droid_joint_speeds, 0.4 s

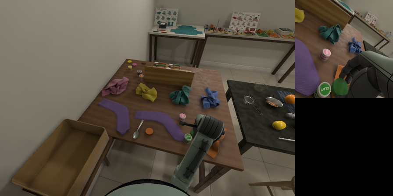R joints 37 15 130 6 -109 -5, 489 -265 114, 0 0 -100, 88 -48 -1, 40, tips 19 25 148, 31 84 150, 8 83 150, -13 51 67. Torso joints 555. Base. Head 0 44. Camera 112 0 739, 72 0 -70, 0 -100 0

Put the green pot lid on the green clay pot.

[-0.04, -0.05, -0.01, -0.04, 0.08, 0.01, 0.79, 0.000, 0.000, 0.000, 0.000, 0.000, 0.000, 0.000, 0.000, 0.000, 0.000, 0.000, 0.000, 0.000, 0.000, 0.000, 0.000, 0.00, 0.00]
